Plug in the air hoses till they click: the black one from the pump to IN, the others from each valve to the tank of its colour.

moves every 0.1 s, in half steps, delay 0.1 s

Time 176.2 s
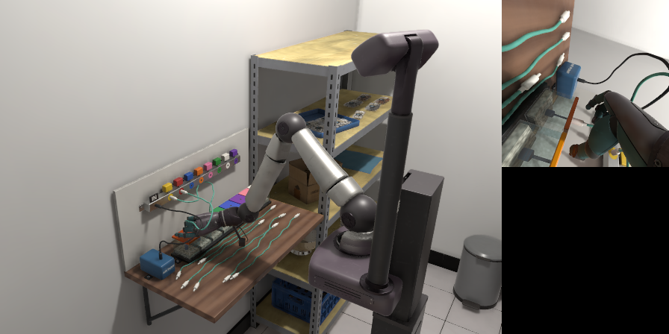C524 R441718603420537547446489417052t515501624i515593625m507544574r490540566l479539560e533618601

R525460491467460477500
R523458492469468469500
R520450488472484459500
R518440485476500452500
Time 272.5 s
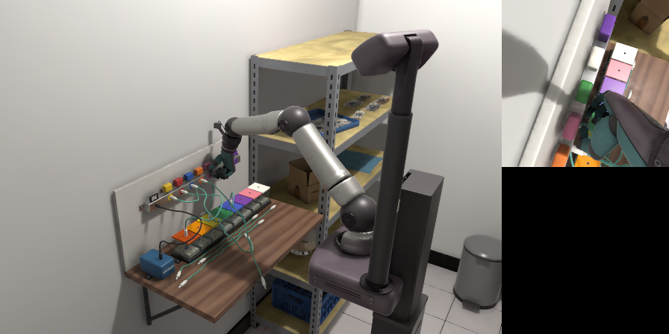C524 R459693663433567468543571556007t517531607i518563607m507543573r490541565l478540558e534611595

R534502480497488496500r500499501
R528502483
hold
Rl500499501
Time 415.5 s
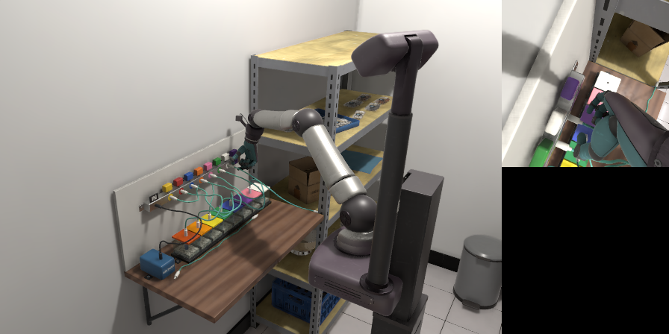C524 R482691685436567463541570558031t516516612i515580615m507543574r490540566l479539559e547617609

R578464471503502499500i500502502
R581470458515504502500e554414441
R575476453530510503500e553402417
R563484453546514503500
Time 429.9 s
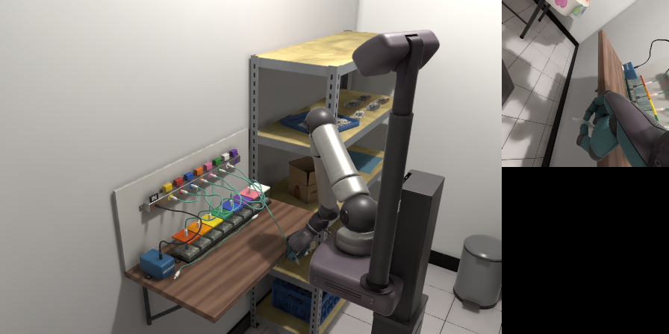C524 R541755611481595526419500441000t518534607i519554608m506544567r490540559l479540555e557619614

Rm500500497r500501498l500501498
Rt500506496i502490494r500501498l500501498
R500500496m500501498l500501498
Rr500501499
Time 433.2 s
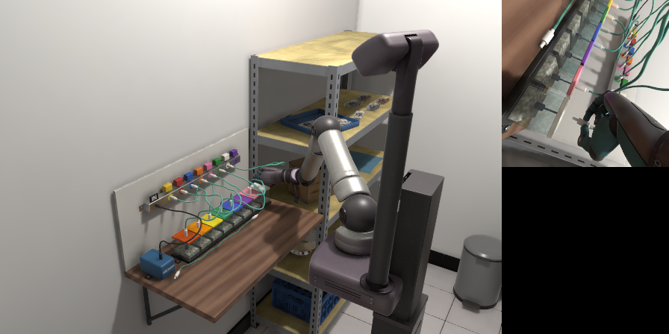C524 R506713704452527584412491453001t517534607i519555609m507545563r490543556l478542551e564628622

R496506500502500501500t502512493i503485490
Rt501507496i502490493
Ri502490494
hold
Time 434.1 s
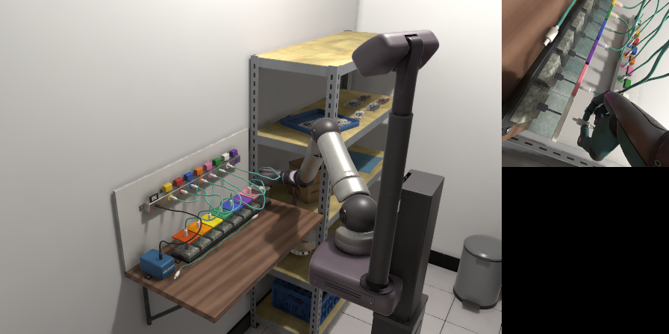C524 R505715705452526584412492453001t517534607i520555609m507545563r490543556l478542551e564631623

R500514496
R499512497
R499510497501500498500
R501510498
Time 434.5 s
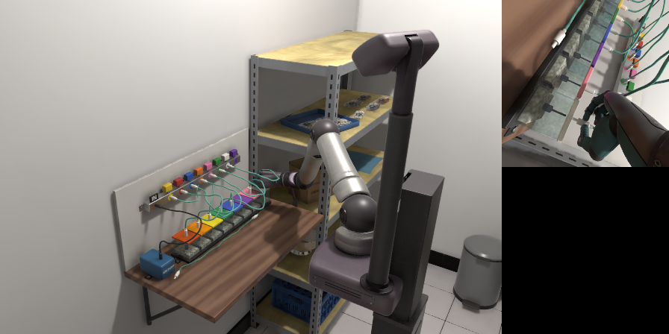C524 R505717705453525585412495453001t517534607i520555609m507545563r490543556l478542551e563632624

R501508498
R502510497t502507496
R501512498t503508495i501489492
R501510498t503510494i502487491
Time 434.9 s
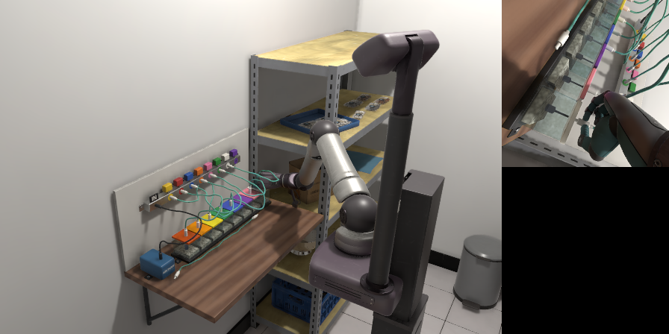C524 R505718705453525585412495453001t516534607i520555609m507545563r490543556l478542551e563633624

Rt503512493i502486490
Rt503514492i502484489
Rt504515491i504483488
Rt504516490i504482487
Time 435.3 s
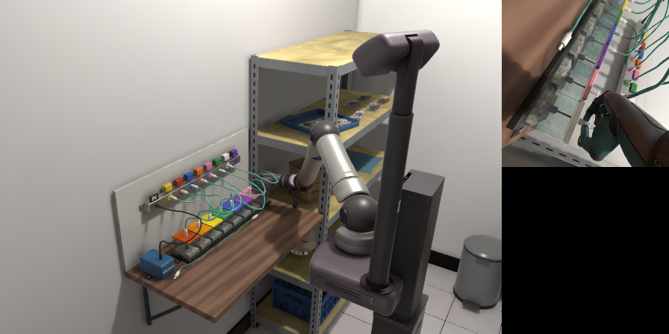C524 R506719705453525585412496453001t516534607i519555609m507545563r490543556l478542551e563633624

hold
Rt504518489i504481485
R499504497499500502500t505520488i505479484
Rt505520487i505479483
R500510496498500503500
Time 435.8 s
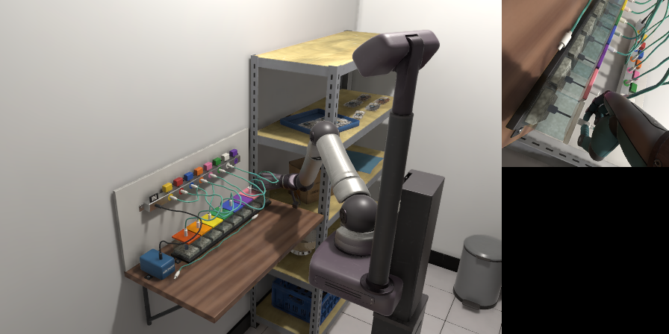C524 R506719705453525585412495453001t516534607i519554609m507545563r490543556l478542551e563633624

R502514497
R503520495
R505524496
R506530494
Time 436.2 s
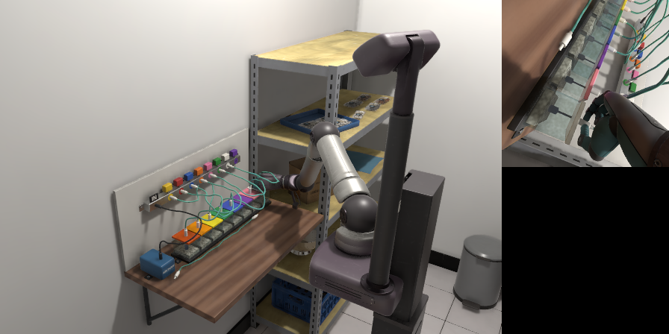C524 R506720705453524585412494453000t517534607i519554609m507545563r490543556l478542551e563634625

R507532495
hold
Rt504520487i505479483
hold
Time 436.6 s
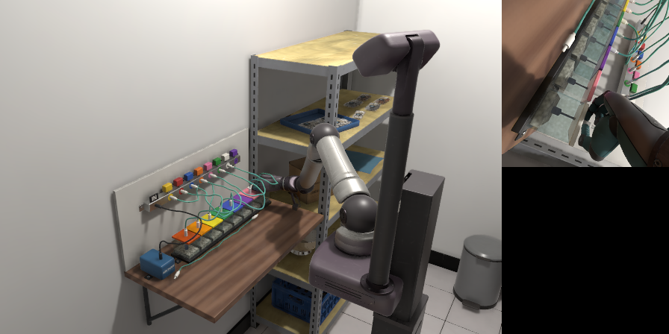C524 R506721705452524585412494452000t515535606i518555609m507545563r490543556l478542551e563636626

R507522495
hold
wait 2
R507506495
R507494495
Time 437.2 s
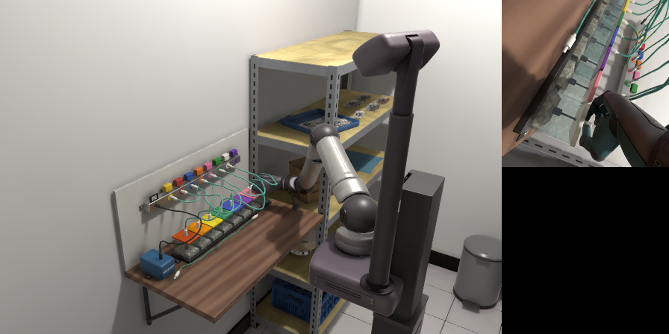C524 R506722705452524585412494452000t514535606i518555610m507545563r490543556l478542551e563636626

R507492495
hold
hold
hold
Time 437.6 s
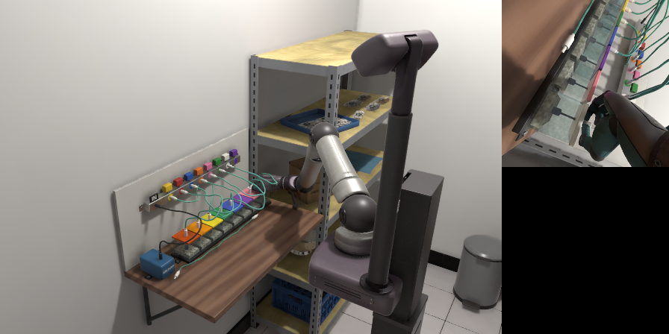C524 R506721705453525584412494453000t515535607i519555610m507545563r490543556l478542551e563635625

Rt504515491i504483488
Rt501506497i501494496
Rt500499500i500501500
Rt500497500i500503500
Rt500494500i500505499
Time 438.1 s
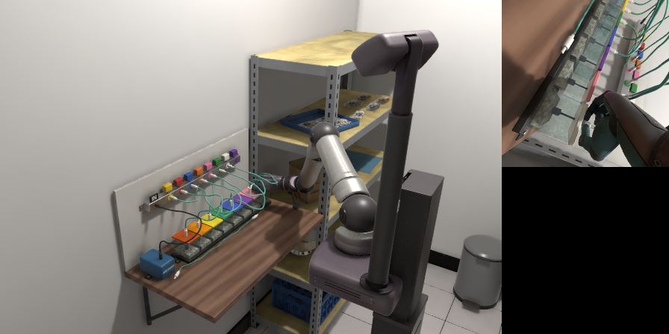C524 R506721705453525584412494453001t515535606i518556610m507545563r490543556l478542551e563635625

Rt501495500i499509498m500499505r500498504l501498503
Rt501498500i499507498m500499506r500499503l500499503
Rt502501500i500503499m500500506r500498507l501498506
Ri500499500m500500506r500499504l500500504
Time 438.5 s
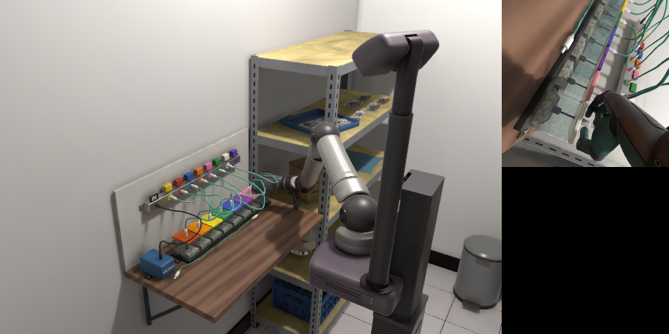C524 R507721705453525585412494453010t516530606i518565608m507544568r490541559l478541553e564635625

Ri500498500m500500505l500500502
R501496498m500500504r500500502l500500502
R498488499496500495500
R497478501491500488500r500500502
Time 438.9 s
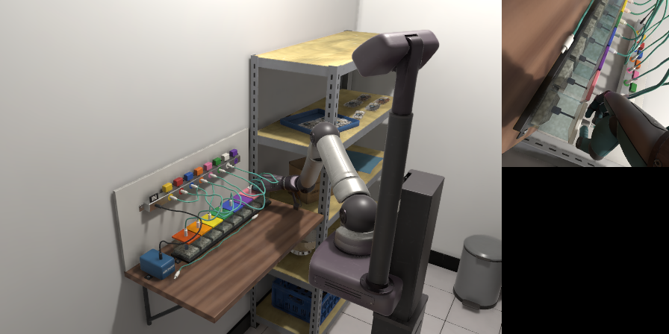C524 R507721705453525585412494453008t517531606i518563608m507544573r490540563l478540557e564635625

R495468502485500482500r500500502l501500501
R494468503483500481500r500500502
R495472502l501499501
R499484502492500493500l500499501
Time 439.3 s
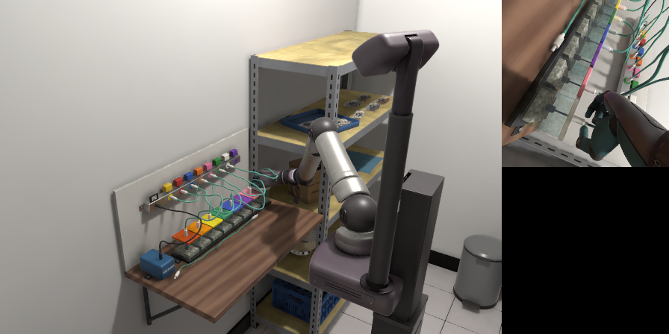C524 R506717705455535582412497453008t517531606i518563608m507544574r490540566l479540559e562630622

Rl500499501
hold
hold
hold
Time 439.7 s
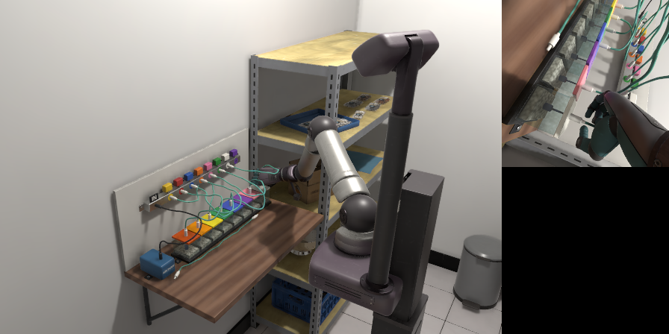C524 R506716706456537581412498453008t517531606i518563608m507544574r490540566l479539560e561628621

hold
hold
R499496497
Rl500501500
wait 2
R504492489t500494500i500506500
R510488478t499489500i499511499
R520480465t499489500
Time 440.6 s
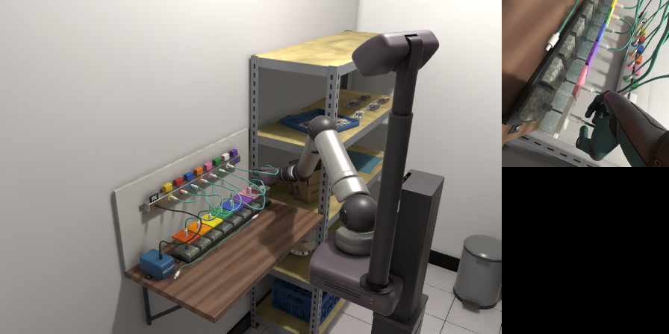C524 R506716705456537581412498453010t517530606i518564608m507544574r490540566l479539560e561627621

R528476454i499507500
R537476447
R546482443i499503500l500499500
R558490438i499500500
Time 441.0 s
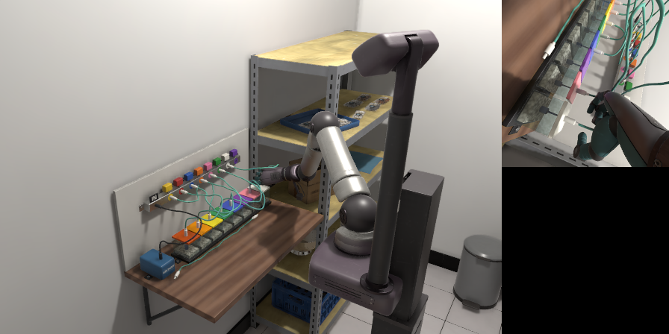C524 R509713700456537582412498453025t516519606i517575608m507544574r490540566l479540560e562622618

R568494432i500499500
R575498427
R577498424
R580502423e538470485
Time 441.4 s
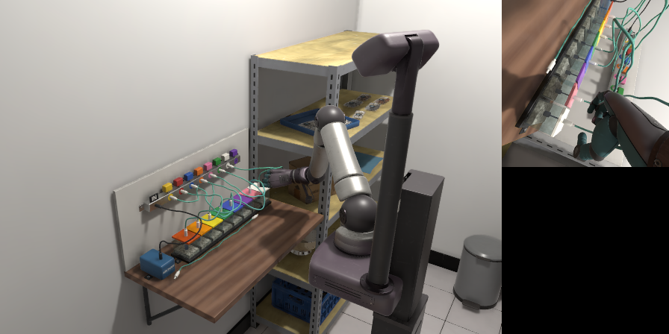C524 R518712691456537582412498453026t516519606i516575608m507544574r490540566l479539560e566616615

R579502425e540474486
R580504423
R579504425
R572504433
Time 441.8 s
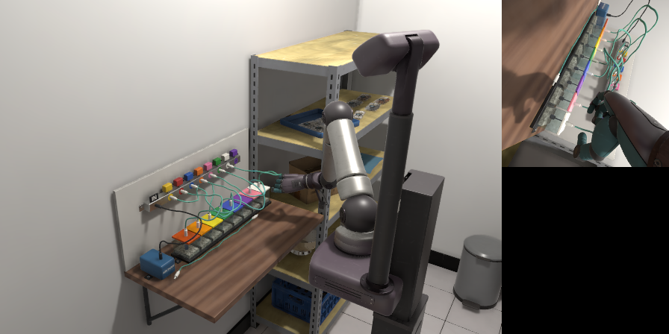C524 R530713679456537582412498453025t516519606i516575608m507544574r490540566l479539560e572612613

R560502442
R541500459
hold
hold
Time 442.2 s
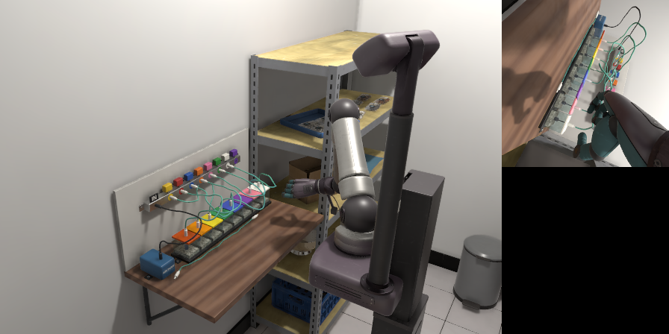C524 R540713670456537582412498453025t516519606i516575608m507544574r490540566l479539560e576610612

hold
hold
R501504469t499495503i499506503
R500510438498498499500t499490511i498514515
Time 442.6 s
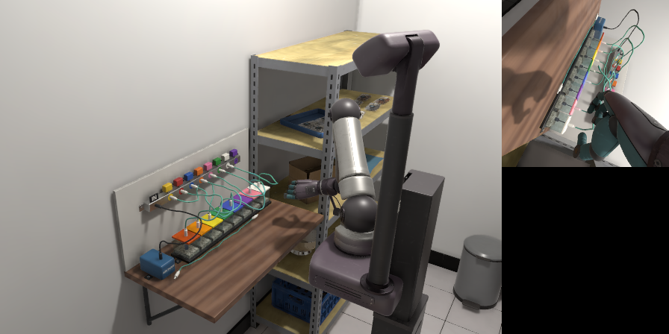C524 R541713669456537581412498453025t516519606i516575608m507544574r490540566l479539560e576610611

R501514404493492496500t499482517i499526517
R498516384485484489500t498479514
R490514382474474481500t500483506
R483512387462466474500t500492501
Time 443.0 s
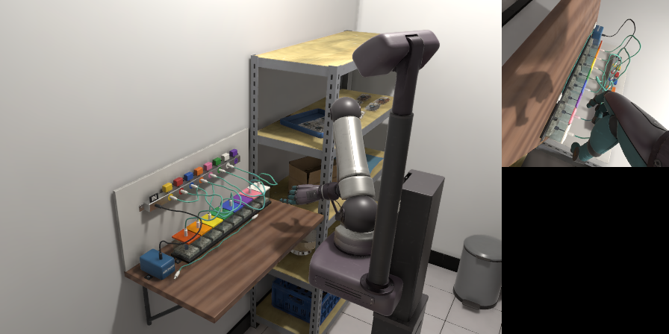C524 R541715658454540579413498450057t515501624i515601625m507544574r490540566l479539560e576608610

R472508395455460466500t500497500
R461508398451460461500
R451508399452462455500
R440508398451468452500
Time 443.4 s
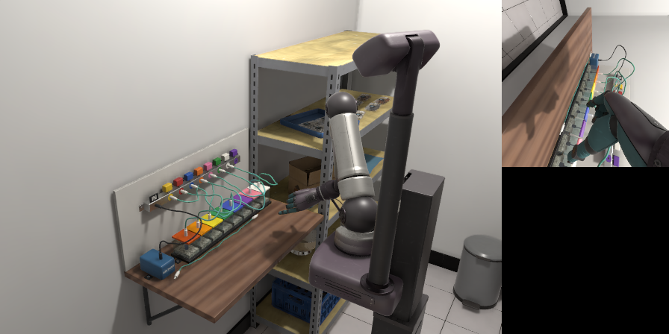C524 R537718641449562559424499435065t515492624i515600626m507544574r490540566l479539560e570601602

R427508393453476449500
R417508387453484444500
R408510382456496443500
R405510378461510444500
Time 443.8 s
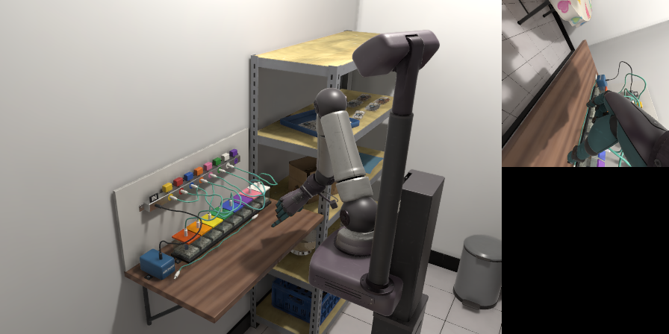C524 R528720624461586534434499425065t515492624i515600626m507544574r490540566l479539560e559596592

R402512376466524446500
R403512375468536450500
R403514375472548457500
R406514376474556460500
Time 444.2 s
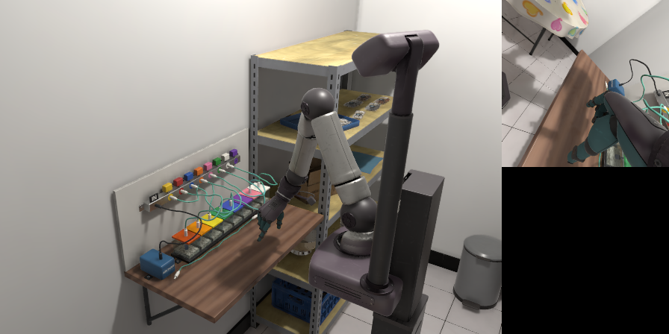C524 R514723605490598517429505430065t515492624i515600626m507544574r490540566l479539560e548593579

R408516377477564467500
R409516380478568474500
R412516379479570481500e465504448
R412516379480570487500e470506456
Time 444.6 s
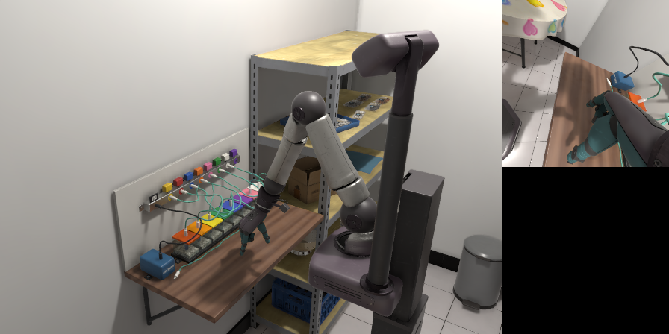C524 R500725586512599504413513453065t515492624i515600626m507544574r490540566l479539560e540593568

R408516382479568493500e469510465
R405516387479566500500e464514471
R397518406478560506500e456522480
R396520428477554512500e448532482
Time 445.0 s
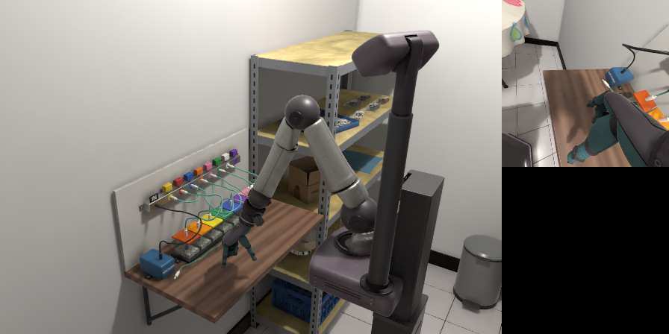C524 R486728568517598488402515485065t515492624i515600626m507544574r490540566l479539560e535594561

R396520460479548518500e442540488
R400518490478542522500e442544493
R406516516480534523500e444546505
R410516534484526521500
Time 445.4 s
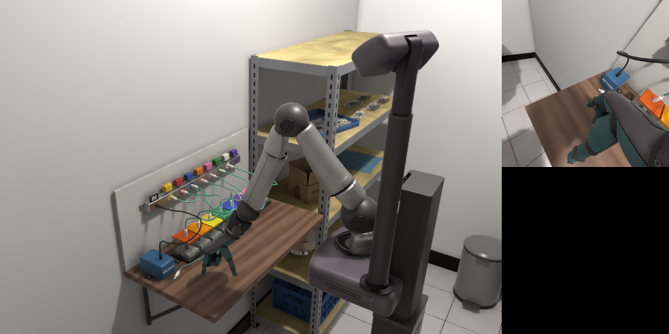C524 R470731558505596474401508510065t515492624i515600626m507544574r490540566l479539560e527599559

R410514546489516515500
R413514550
R422512548497504505500
R435510542
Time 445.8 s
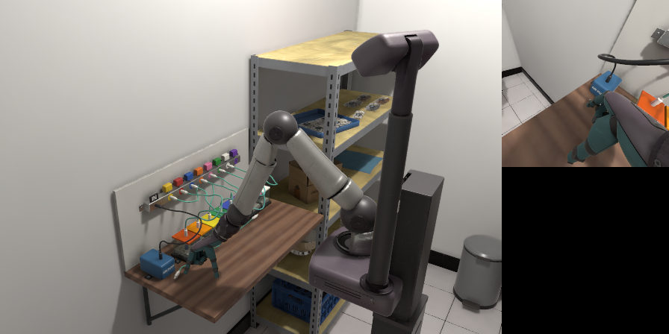C524 R455734563494594467402501521065t515492624i515600626m507544574r490540566l479539560e520606563

R457506528
hold
hold
R499498502
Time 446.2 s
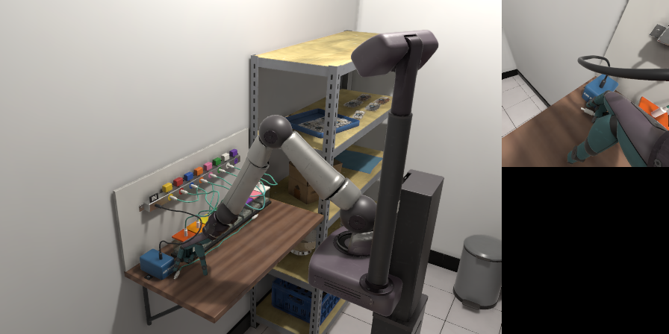C524 R447735568493594466402500522065t515492624i515600626m507544574r490540566l479539560e518611568

hold
hold
R495514504
R490528506
R490540506
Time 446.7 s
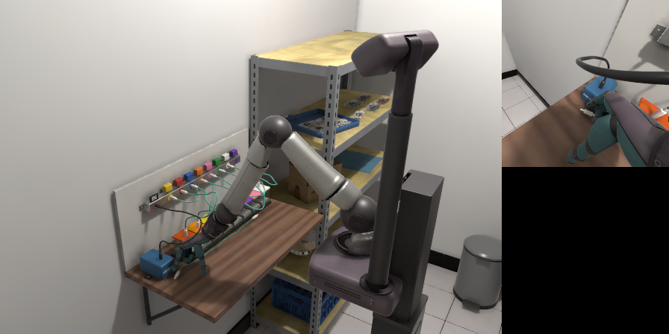C524 R446736569492594467402500522065t515492624i515600626m507544574r490540566l479539560e518611568

R493540505
R498528503
hold
hold
